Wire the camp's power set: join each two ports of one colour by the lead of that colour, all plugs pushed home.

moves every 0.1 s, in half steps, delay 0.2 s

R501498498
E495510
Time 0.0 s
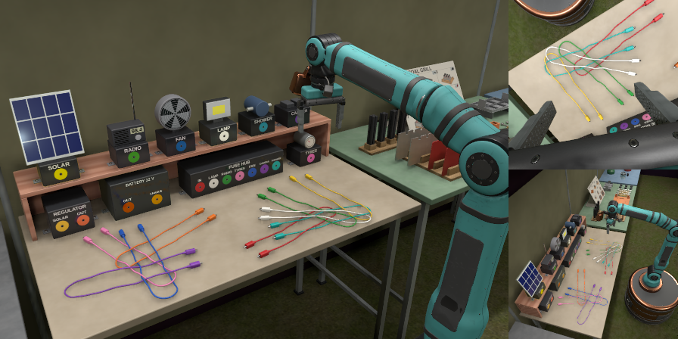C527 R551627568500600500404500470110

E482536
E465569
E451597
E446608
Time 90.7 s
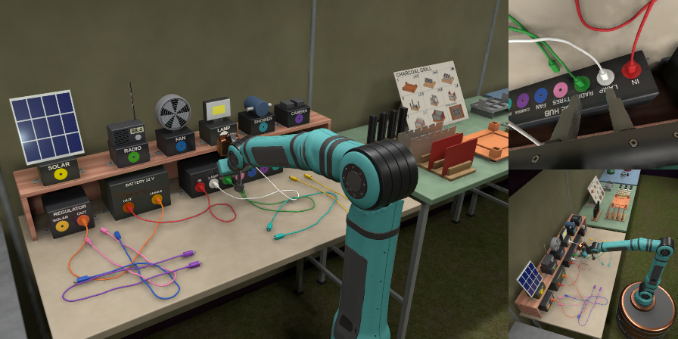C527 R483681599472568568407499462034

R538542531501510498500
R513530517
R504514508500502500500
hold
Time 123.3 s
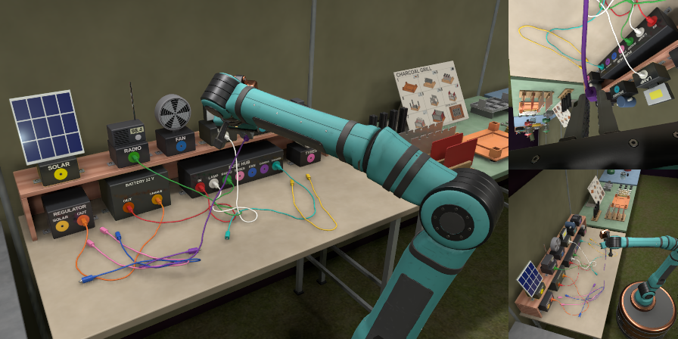C527 R502621548514569571402500519012

R547558612502460500500
R543568610502464502500
R538580607502466502500
R535586602502468502500
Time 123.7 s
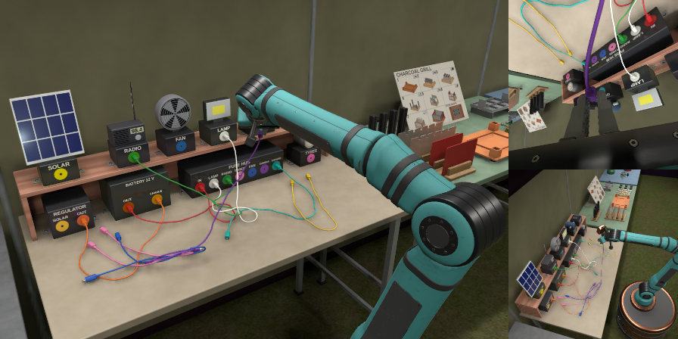C527 R510630567497569572400500496012

R530592600502470500500
R527596598502472500500
R528598594502474500500
R526602591502474502500
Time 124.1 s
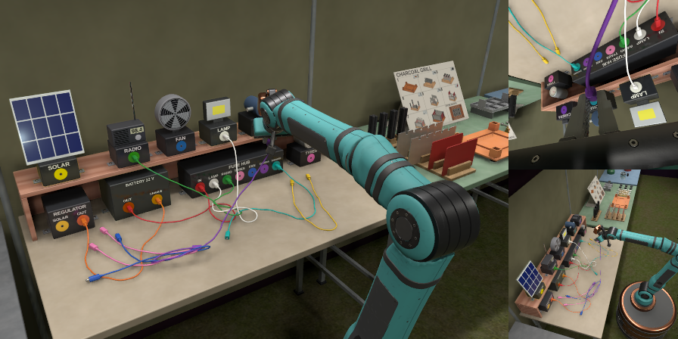C527 R514646584484568571402500478012

R524602588501476502500
R521602587502478501500
R518600586502478501500
R517598583502478501500
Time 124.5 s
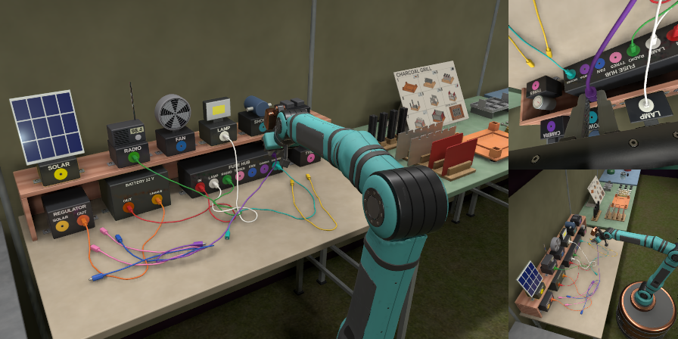C527 R518661598475568569406499466012

R514592583502480501500
R511588581503482499500
R505582580501484498500
R499576578500486500500
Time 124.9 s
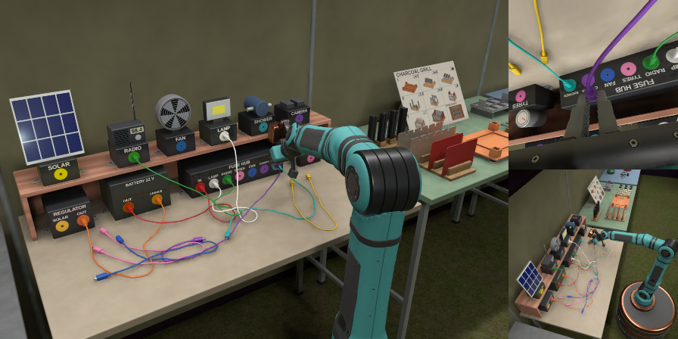C527 R520680614466567565411500454012

R489564576500488500500
R482556573502490501500
R478540561
R478526548
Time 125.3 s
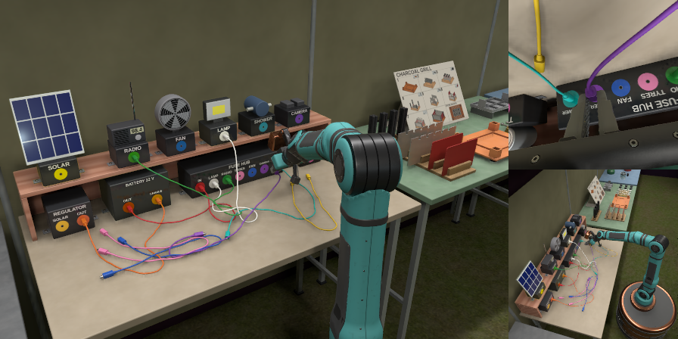C527 R519690625462568563414500448012

R482512529
hold
hold
hold
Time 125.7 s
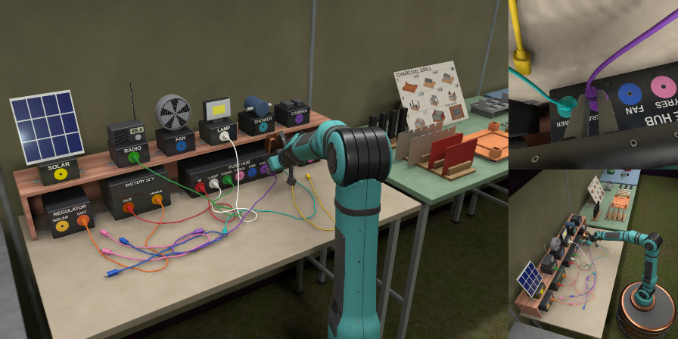C527 R516694632461567563415500447012

hold
hold
hold
hold
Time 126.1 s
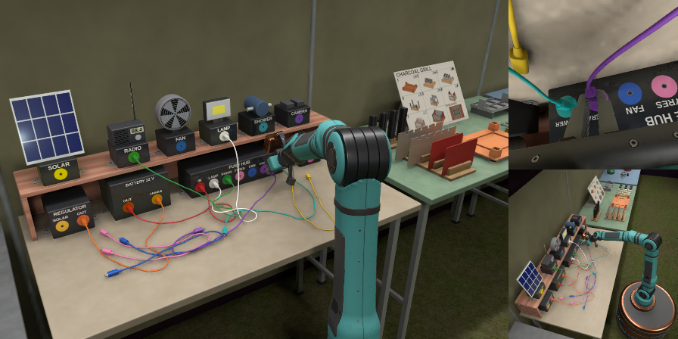C527 R516694632461567563415500447012

R499498497
hold
hold
R498496499
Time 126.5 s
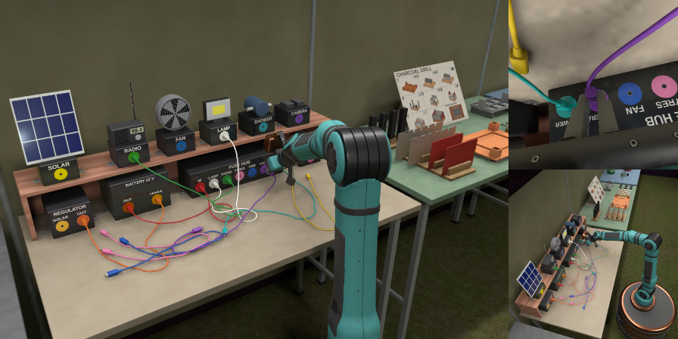C527 R516694632461567563415500447012

hold
hold
hold
hold
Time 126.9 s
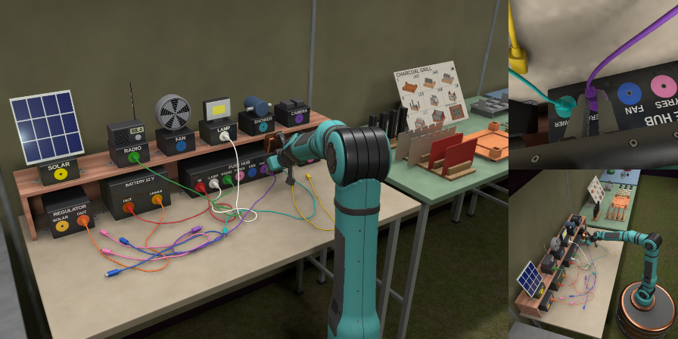C527 R515694632461567563415500447012

hold
hold
hold
hold
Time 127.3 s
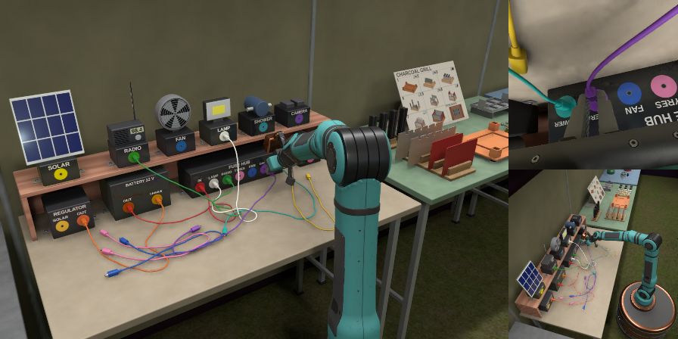C527 R515694632461567563415500447012

hold
hold
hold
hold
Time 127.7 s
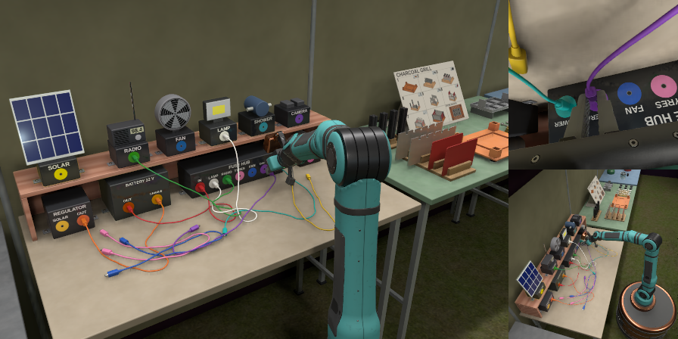C527 R515694632461567563415500447012

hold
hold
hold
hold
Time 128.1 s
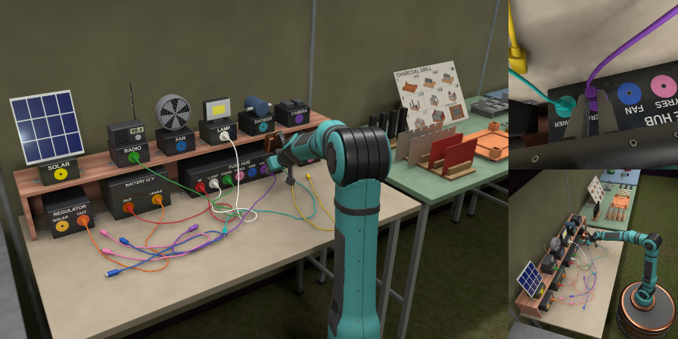C527 R515694632461567563415500447012

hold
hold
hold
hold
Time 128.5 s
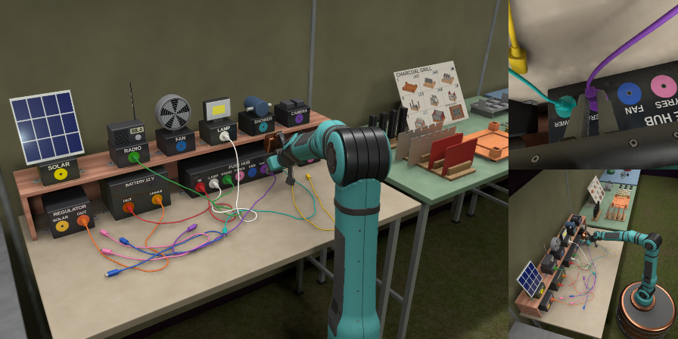C527 R515694632461567563415500447012

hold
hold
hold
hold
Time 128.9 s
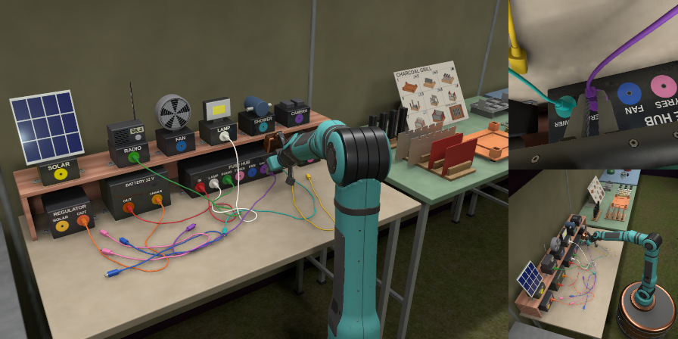C527 R515694632461567563415500447012

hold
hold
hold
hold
